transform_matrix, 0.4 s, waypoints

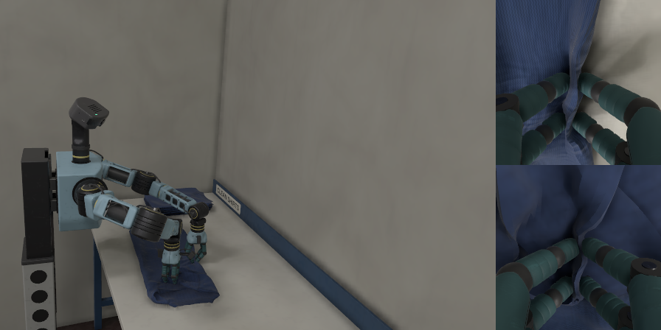R 360 -231 828, 0 0 -100, -44 -90 0, 0, tips 18 -6 132, 19 9 132, -19 6 132, -19 -10 132. L 508 -81 819, 0 0 -100, 100 -9 0, 2, tips 19 5 132, 19 -13 132, -19 -17 130, -19 2 131. Base. Camera -43 -1719 1750, 41 87 -27, 91 -40 9
right matrix: 0.898 -0.439 0.004 0.360 -0.439 -0.898 -0.004 -0.231 0.005 0.002 -1.000 0.828; gripper: 0.000; thumb: 0.018 -0.006 0.132; index: 0.019 0.009 0.132; middle: -0.019 0.006 0.132; ring: -0.019 -0.010 0.132
left matrix: 0.085 0.996 -0.002 0.508 0.996 -0.085 -0.001 -0.081 -0.001 -0.002 -1.000 0.819; gripper: 0.002; thumb: 0.019 0.005 0.132; index: 0.019 -0.013 0.132; middle: -0.019 -0.017 0.130; ring: -0.019 0.002 0.131
base: 0.000 0.000 0.000

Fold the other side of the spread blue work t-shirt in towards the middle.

right matrix: 0.899 -0.439 0.004 0.360 -0.439 -0.899 -0.004 -0.231 0.005 0.002 -1.000 0.827; thumb: 0.018 0.015 0.120; index: 0.019 -0.021 0.115; middle: -0.019 -0.022 0.114; ring: -0.019 0.018 0.115
left matrix: 0.068 0.998 -0.003 0.510 0.998 -0.068 0.000 -0.076 0.000 -0.003 -1.000 0.821; gripper: 0.000; thumb: 0.019 -0.014 0.121; index: 0.019 0.017 0.116; middle: -0.019 0.007 0.119; ring: -0.019 -0.020 0.115
